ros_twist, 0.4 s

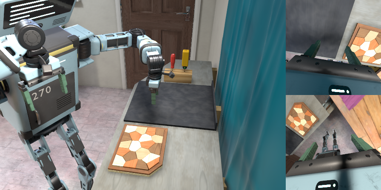R 398 -166 447, 0 0 -100, 0 -100 0, 110. L 400 395 145, 0 0 -100, 47 -88 1, 80. Base. Camera 1050 -467 877, -54 63 -55, 77 63 -3

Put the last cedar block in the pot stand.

right_twist: {linear: {x: 0.000, y: 0.000, z: 0.000}, angular: {x: 0.00, y: 0.00, z: 0.00}}
right_gripper: {position: 0.110}
left_twist: {linear: {x: -0.003, y: 0.018, z: 0.000}, angular: {x: 0.00, y: 0.00, z: 0.00}}
left_gripper: {position: 0.080}
cmd_vel: {linear: {x: 0.000, y: 0.000}, angular: {z: 0.000}}
